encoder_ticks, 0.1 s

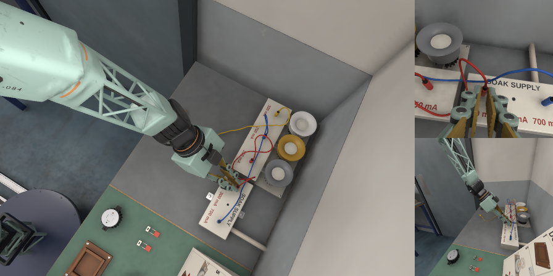R joints 41 55 101 80 -29 -38, 632 -727 83, 1 -64 -77, -100 -2 0, 10. Torso joints 197. Base. Camera 443 -705 969, 30 13 -94, 51 -86 4
2510,2677,3201,2960,1720,1617,10,197,0,0,2048

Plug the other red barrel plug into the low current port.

2510,2687,3199,2947,1719,1632,0,196,0,0,2048
